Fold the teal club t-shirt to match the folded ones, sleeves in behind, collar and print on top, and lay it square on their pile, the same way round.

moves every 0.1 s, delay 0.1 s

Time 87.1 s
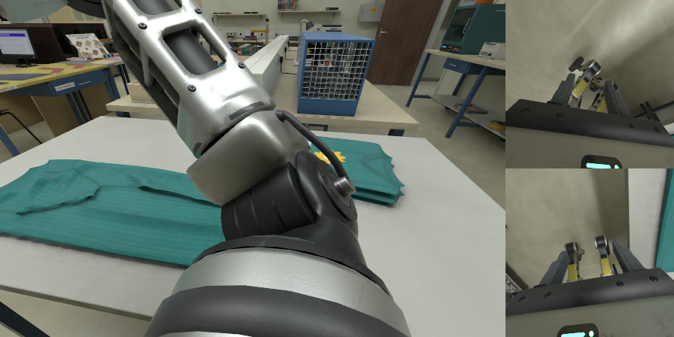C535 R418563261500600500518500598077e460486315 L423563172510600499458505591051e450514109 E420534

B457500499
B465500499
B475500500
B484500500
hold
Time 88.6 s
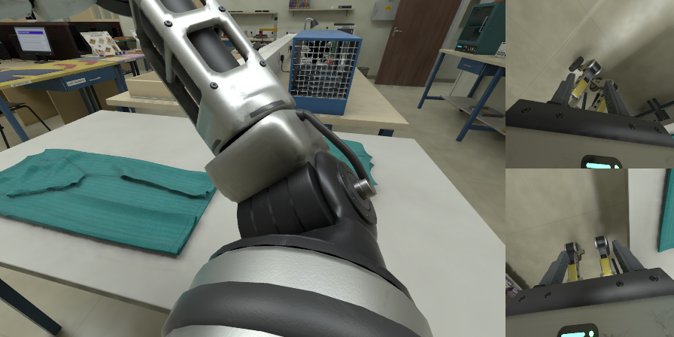C535 R422562269500600500528500596077e469486319 L418562180509600498467505594051e439514114 E426535

E611508
E600508
E570505
hold
hold
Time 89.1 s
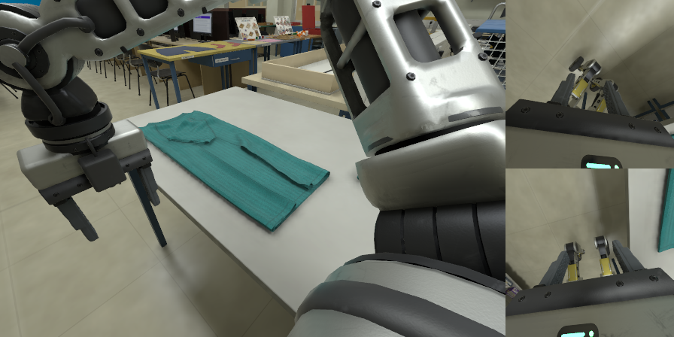C537 R452561301500600500571500571077e518485321 L406561224507600493517505598051e392513157 E455537

hold
hold
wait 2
R501500501500500500493 L500500501
R504500504500502500500 L503500506501503500500
R508500507500504500493 L505500512501506500500
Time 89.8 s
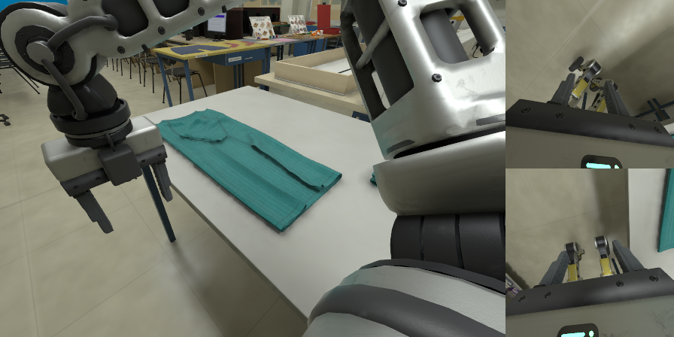C537 R454561302500600500573500568070e521485321 L406561227507600493520505598051e390513160 E457537

R510500509500505500500 L507500516502508499500
R511501510500505500493 L507500518502508499500
R512501511500505500500 L508501519502509499500
R512501512500506500494 L509501520502509499500
R513500512500506500500 L509501521503510499500
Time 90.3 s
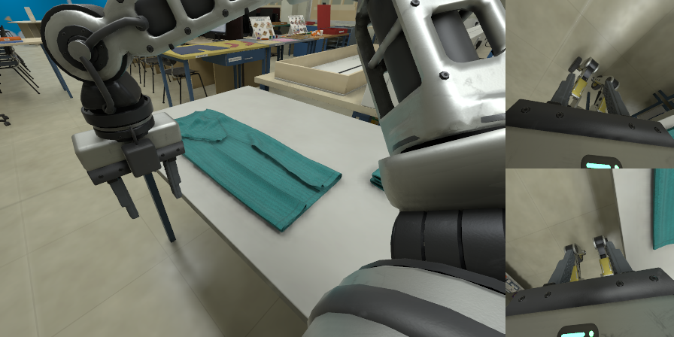C537 R460562307500600500579500562056e527485323 L410562236507600495534502594051e388508168 E457537

R514500512500506500500e517506506 L510501522503511500500
R515501513500507500500e518510509 L511500523503511500500
R516502514500507500500e519511509 L512500524503511499500
R517501514500507500500e520512508 L513501524503512499500
R517501514500508500500e521515509 L514501524504513499500
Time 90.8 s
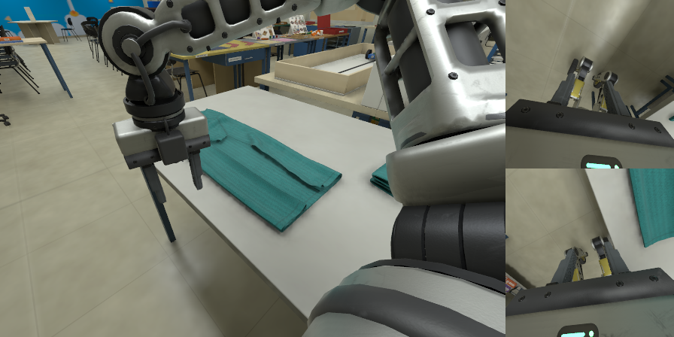C537 R467562314500600500586500552050e536489326 L415562248508600498552497585051e387504181 E457537

R518501514500509500500e521517509 L516501524504513499500
R519501515500509499500e522517508 L517501524503514499500
R519501516500508499500e522515505 L519501524504514499500
R520501517500509500500e523516504 L521502524505514498500e504496525
R520501516500510500500e524518504 L523501524506515499500
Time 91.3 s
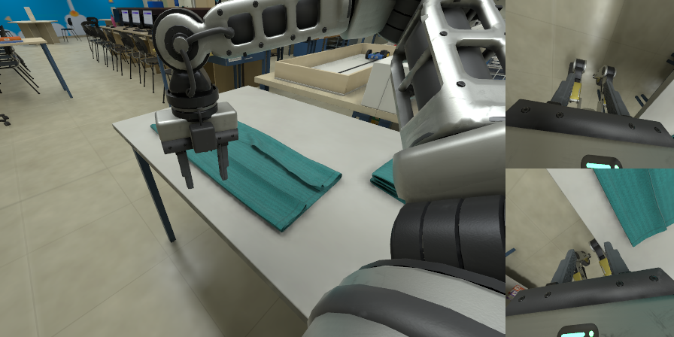C537 R477562322500600500593500537050e548497330 L424562261510599503572491569051e388502195 E457537

R521502517500511500500 L524501524507515499500
R522502517500511500500 L525502525508516499500
R522501516500511500500e523517499 L525501526508516499500
R523501517500511499500e522519499 L526501526508516499500
R524502517500512499500 L527502526509516499500
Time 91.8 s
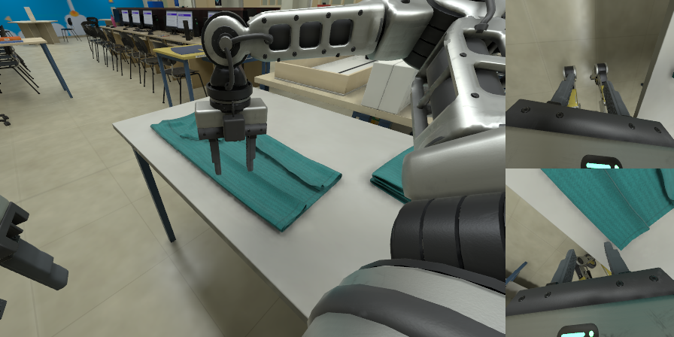C537 R489563331499600500598501518050e562507331 L438563275514598512588482544051e390502209 E457537

R524502516501512500500 L527502526509517499500
R524502516501512500500 L527502527509517499500e509504525
R524502516500512500500 L528502526509516498500e510504524
R524502516500512500500 L527502526509516498500
R523503515500512499500 L527502526508517499500
